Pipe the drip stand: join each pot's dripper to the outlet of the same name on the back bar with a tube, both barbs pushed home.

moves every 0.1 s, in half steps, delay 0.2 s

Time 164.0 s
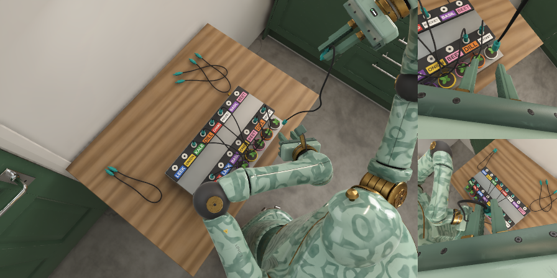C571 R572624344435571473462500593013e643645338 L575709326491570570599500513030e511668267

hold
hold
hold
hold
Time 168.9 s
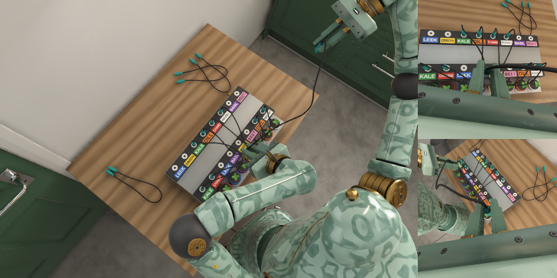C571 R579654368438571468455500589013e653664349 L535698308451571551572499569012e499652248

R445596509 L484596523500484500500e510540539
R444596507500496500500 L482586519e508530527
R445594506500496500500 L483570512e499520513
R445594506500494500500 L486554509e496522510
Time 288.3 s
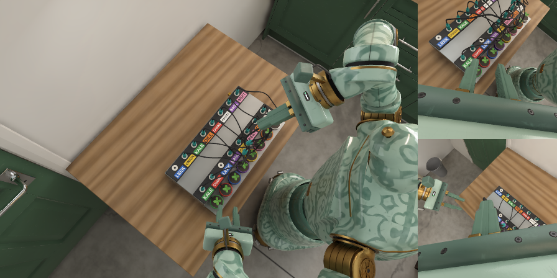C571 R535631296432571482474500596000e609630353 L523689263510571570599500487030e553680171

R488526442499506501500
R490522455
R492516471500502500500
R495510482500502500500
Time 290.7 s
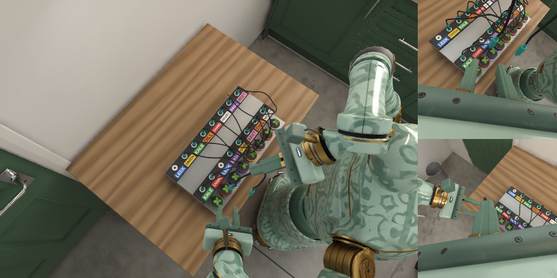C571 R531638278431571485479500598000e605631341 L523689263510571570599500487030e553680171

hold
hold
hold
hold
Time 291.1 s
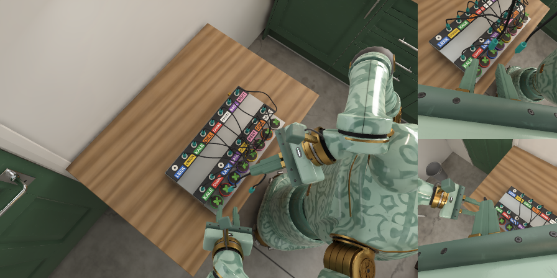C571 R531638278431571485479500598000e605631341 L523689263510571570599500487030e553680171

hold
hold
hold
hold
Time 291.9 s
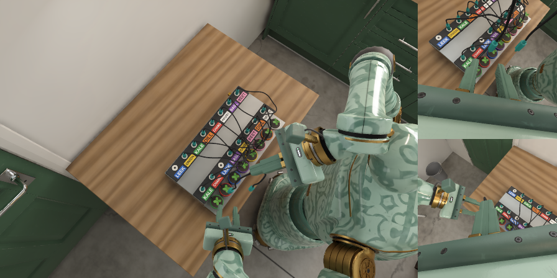C571 R531638278431571485479500598000e605631341 L524689264510572569599500487030e552680172

L516518550493500502500
L510508545
L507502534e486486520
L505500524
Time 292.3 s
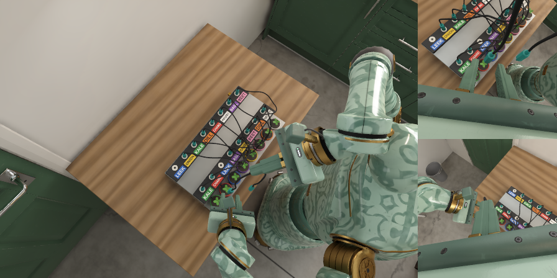C571 R531638278431571485479500598000e605631341 L526694274509576565599500486030e547678177

hold
L502498504
hold
L500498500500500500470
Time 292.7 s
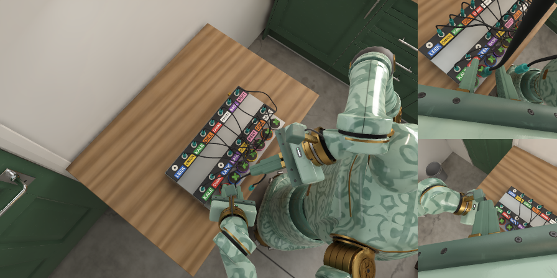C571 R531638278431571485479500598000e605631341 L527694278509576565599500487030e546676179

hold
L503498500
hold
hold
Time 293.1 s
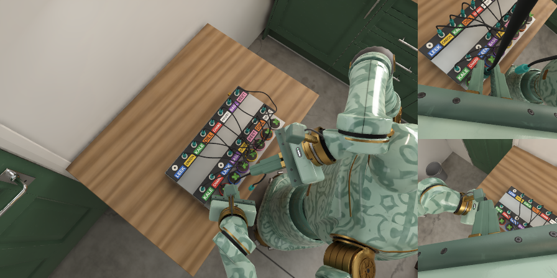C571 R531638278431571485479500598000e605631341 L527694278509576565599500487012e546676179

hold
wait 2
R503502500 L500492500
R507506501 L500478500503500500500
R513512504 L501456499506500500500
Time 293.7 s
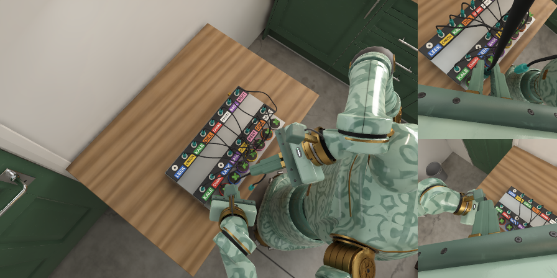C571 R531638278431571485479500598000e605631341 L527694278509576565599500487012e546676179

R519518504 L501430499510500498500
R524524504 L501408501510500498500
R527528503 L501398501
R527528503 L501394501503500500500e498450528
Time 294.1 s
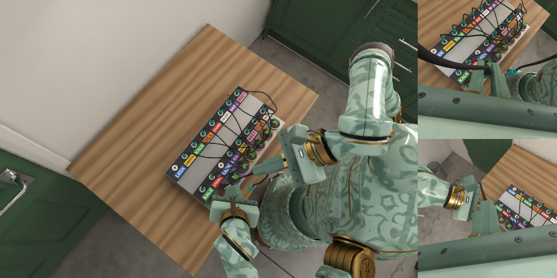C571 R534642279431570485479500598000e606631346 L526681278509572569599500487012e546673181

R526528505501500501500 L501392501e501446531
R523522505 L501392501e503440538
R517516502 L501394501
R510508501499500499530 L500394503
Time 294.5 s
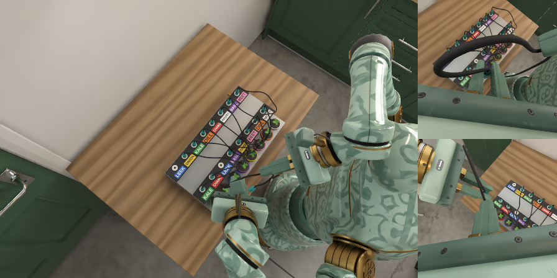C571 R539648280430570485479500598000e607631351 L526659278509571570599500487012e546662187

L501396501
R503502500501500499500 L501398501
L501404501
R506504500 L500422503500500500500
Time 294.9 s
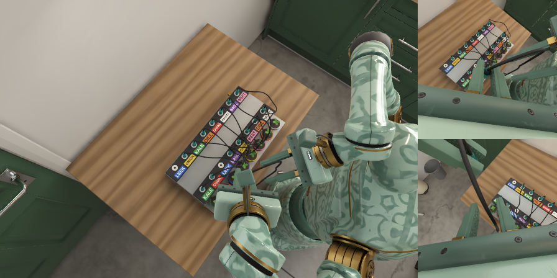C571 R540649280431570485479500598030e607631352 L526637278509571570599500487012e548649198

R513512504 L500444503
R521534506 L499468501
R530560506500502500500 L500486500
R530582503500504500500
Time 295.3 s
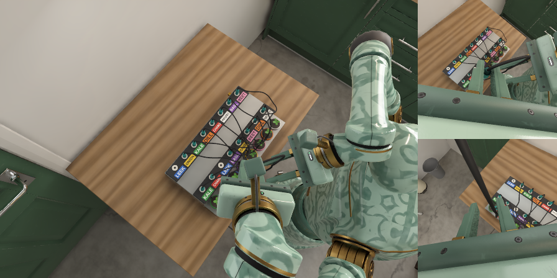C571 R543653280431571485479500598030e607632354 L526624278509571570599500487012e551641206

R521600501500506500500
R513610498500506500500
R508616497500506500500
R506614497500506500500
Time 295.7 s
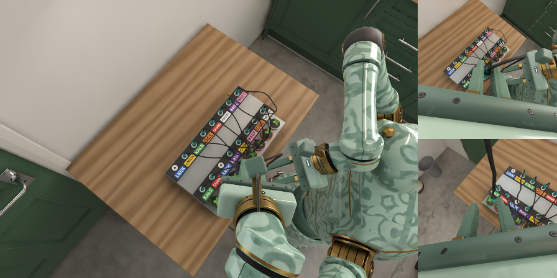C571 R547673281430570488482500598030e603636358 L526624278509571570599500487012e552640207

R503612497500506500500
R496606496500506500500
R487596496
R483576495
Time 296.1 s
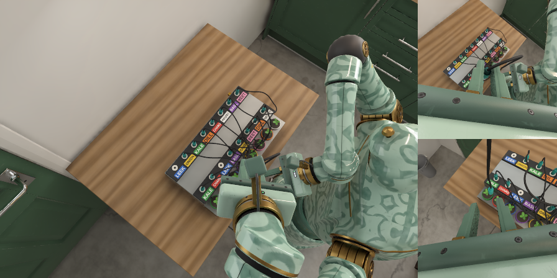C571 R547696280430570491487500599030e596642356 L526624278509571570599500487012e552640207

R486550498
R493526499
R499512499
hold
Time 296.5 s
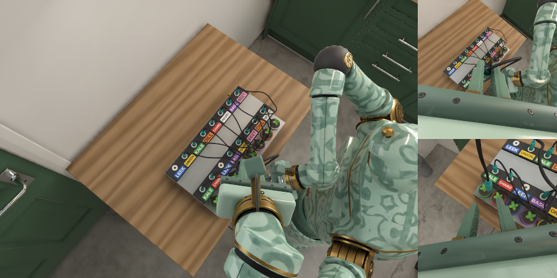C571 R544708280430571491487500599030e591648354 L526624278509571570599500487012e552641207

R500498500
hold
hold
hold
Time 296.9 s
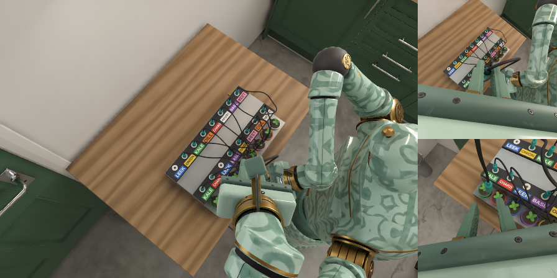C571 R544709280430570491487500599030e591648354 L526624278509571570599500487012e552641207

hold
hold
hold
hold
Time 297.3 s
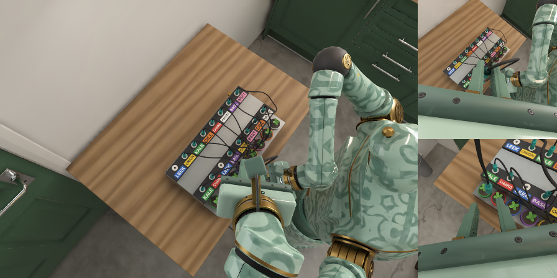C571 R544709280430570491487500599030e591648354 L526624278509571570599500487012e552641207

hold
hold
hold
hold
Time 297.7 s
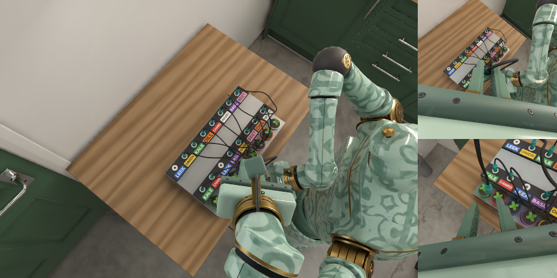C571 R544709280430570491487500599030e591648354 L526624278509571570599500487012e552641207

hold
hold
R492506503500500503500
R479510505497500506500
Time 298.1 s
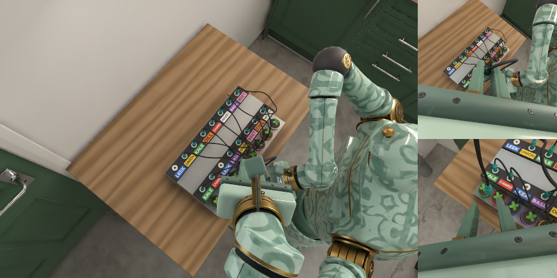C571 R544709280430570491487500599030e591648354 L526624278509571570599500487012e552641207

R468512502497500506500
R462508500499500504500
R465502497
R474500498
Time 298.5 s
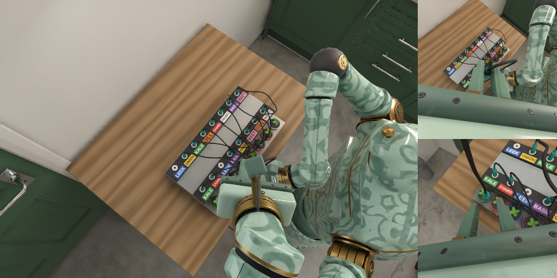C571 R537711280427568490487500599030e589651354 L526624278509571570599500487012e552641207

hold
R497498500
hold
R501498499500500500470
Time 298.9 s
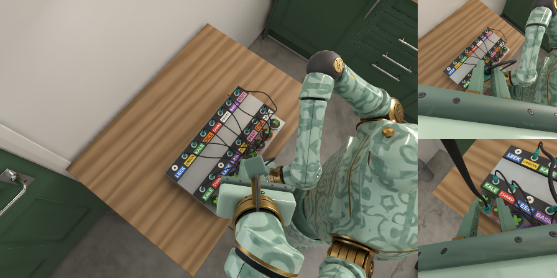C571 R534711280427568490487500599030e588652354 L526624278509571570599500487012e552641207

hold
hold
hold
hold
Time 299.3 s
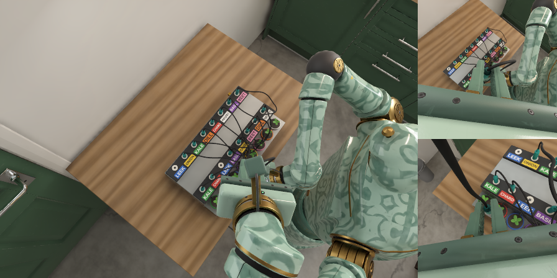C571 R534711280427568490487500599013e588652354 L526624278509571570599500487012e552641207

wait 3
L494502500
L479506499
R502492504 L453514497
R505478510500502500500 L426522496
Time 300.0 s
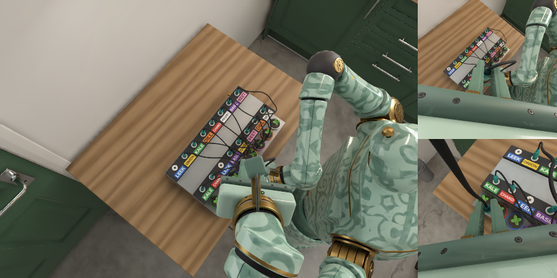C571 R534711280427568490487500599013e588652354 L525624278509571570599500487012e551641207

R509454522 L408532496
R514428535500502500500 L404538497
R517410543501504499500 L415552500499498501500
R518400548 L435570505
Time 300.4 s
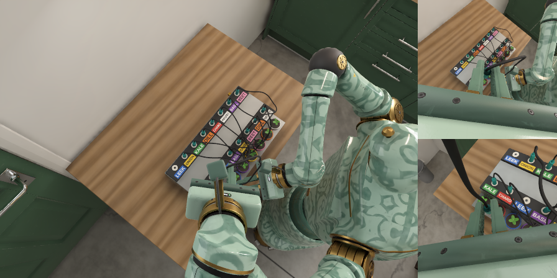C571 R535704283427568491488500599013e592648358 L509630278510571570599499486012e547642216

R520398546500504497500 L452588507501498501500
R518398548500504497500 L466600509501498501500
R514408552501504499500 L475606512
R508422565501504499500e554476539 L478608515500498500500
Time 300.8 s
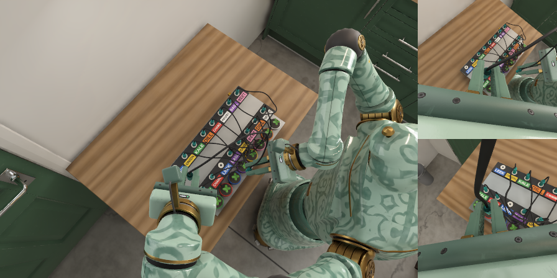C571 R539684293428569493490501600013e602640367 L496645279509571570599500487012e541652212

R498452575501506499500e542492545 L476608516
R487484581 L472606518501498499500
R481524564500504497500 L467602521e486544492
R477560533500504497500 L460598525e482540508
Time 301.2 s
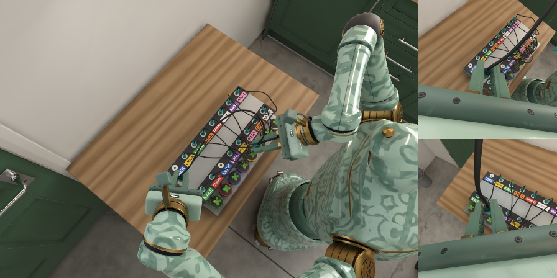C571 R540670306428569495493500600013e611639376 L491668282508571570599500488012e536666205

R476584502500506500500 L460596525
R477598478 L467598518
R478608471500504500500 L479604511500498500500
R476608470 L489608506
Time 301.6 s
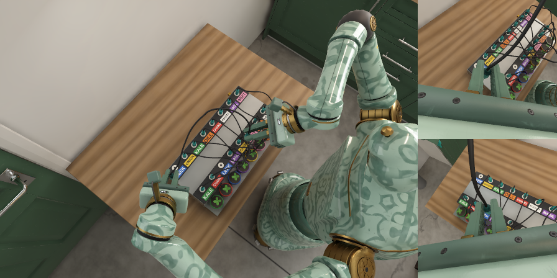C571 R535683312429570497497500600013e605645378 L483689287508571570599500488012e532675208

R478606474500504497500 L496606507500498500500
R478602477 L500600517
R475598482500502500500 L504588534
R476592491e463546481 L507572551
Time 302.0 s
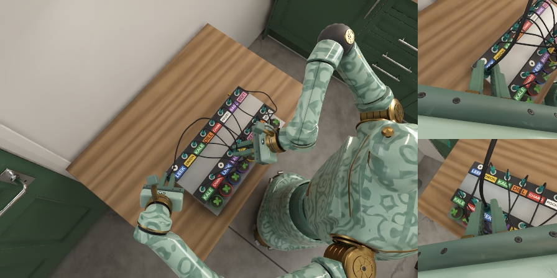C571 R530706306430571499499500600013e594654373 L481712289508571570599499489012e530686206

R477578498e473538488 L507556556
R482562499 L506542549501498501500
R487544499 L505528535
R493528499 L505518521
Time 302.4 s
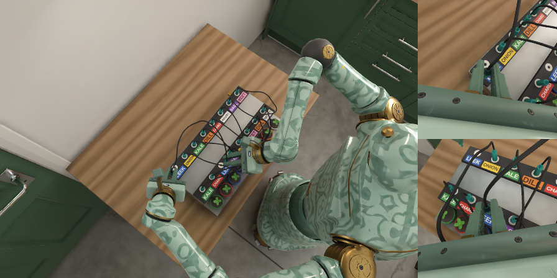C571 R524724305430571500500500600013e587663369 L482726300508571570599499489012e529692212

R496512499 L503506511
R500504500 L502502504
hold
hold
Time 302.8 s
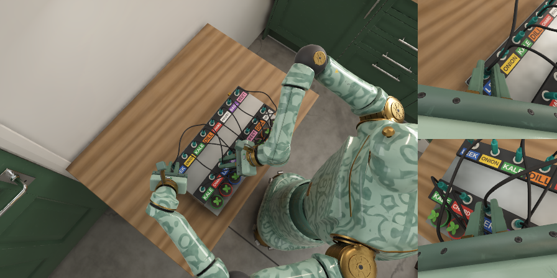C571 R522730305429571500500500600013e586666369 L482730304507570571600500490012e528693213

hold
hold
hold
hold
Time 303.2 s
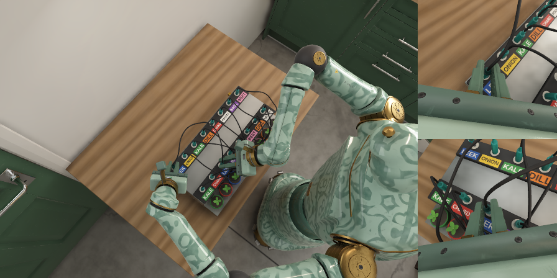C571 R522730305429571500500500600013e586666369 L482730304507570571600500490012e528693214

hold
hold
R500496500 L501496501
R500494500 L502496504
R500492500 L503496506
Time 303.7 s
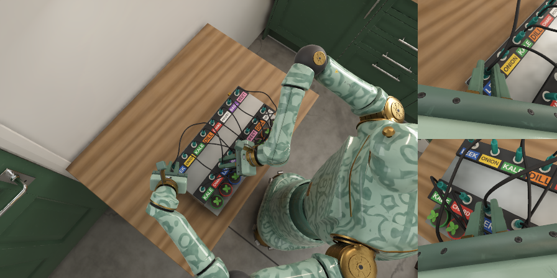C571 R522730305430571500500500600013e586666369 L482730304507570571600500490012e528693214

R500492500 L503496506
hold
hold
hold
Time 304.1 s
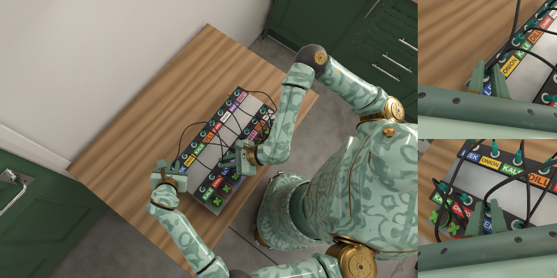C571 R522728305430571500500500600013e586665369 L482729305507570571600500490012e528693214

R500502500 L503502500506500500500
R500504500 L501504499511500500500
R500508500 L501508499510500501500
R500512500 L501512499
R501520501 L501518501
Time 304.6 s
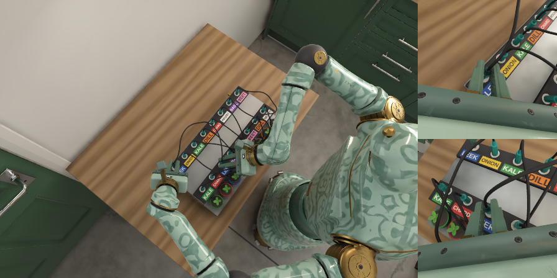C571 R522729305429571500500500600013e586666369 L482730305507567574600500490012e529696213

R499526501500500497500 L499526501497500500500
R497532500500500494500 L497534503494500500500
R496538502 L497540503
R496536502500500494500 L496544504494500497500
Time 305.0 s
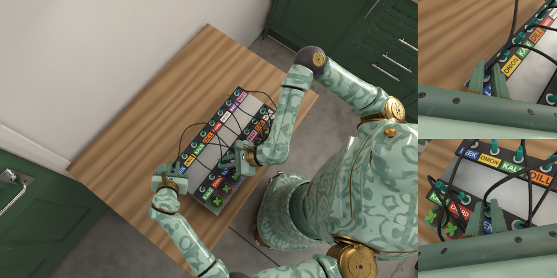C571 R522731305429571500500500600013e585668369 L482732305506566574600502490012e529697213

R493538502500500492500 L494546503
hold
L494542503
hold
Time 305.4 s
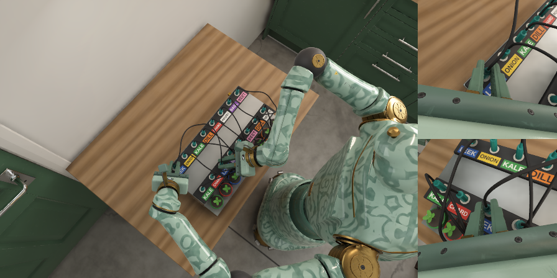C571 R522732305429570500500500600013e585669369 L483733305506567574600502490012e529698213

hold
R496528502500500492500 L496528502
R497518500500500494500 L499516501497500497500
R500506500 L500506500499500499500
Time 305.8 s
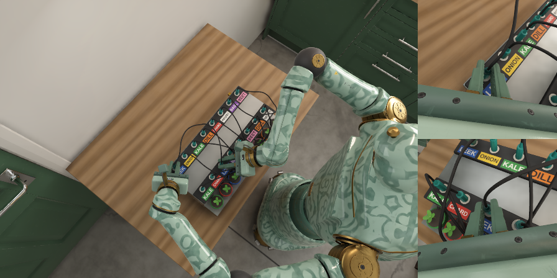C571 R522732305429570500500500600013e585669369 L483733305506567574600502490012e529698213

R500498500500500497500 L500496500500500500500
R501496499 L501494499
hold
L501494499500500500500
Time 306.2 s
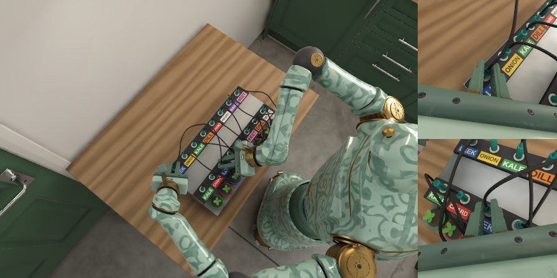C571 R522732305429571500500500600013e585668369 L483733305507566574600501490012e529698212

hold
R501496499500500500518 L501494499500500500518
R501498499 L501496499
L501502499
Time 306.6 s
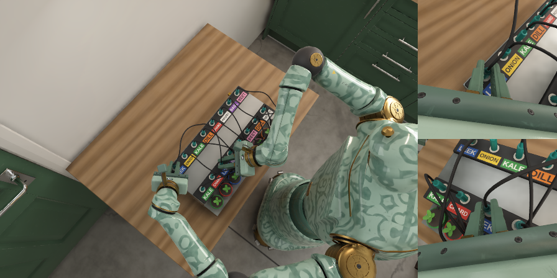C571 R522732305430571500500500600015e585668369 L482733305507566575600501490027e529697212

R504502501 L500506497
R507498501 L500500494
R516486501 L501488487
R524474501 L501478482
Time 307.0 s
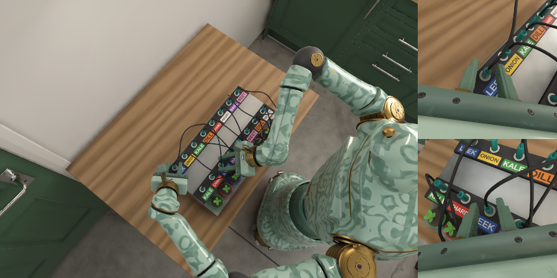C571 R522732305430571500500500600031e585667369 L482733304507566574600501490030e529697212

R534460502 L499466472
R540444504501500501500e527454512 L497454462
R547428509e537444516 L496438449e506466470
R554418513e546442521 L496430444
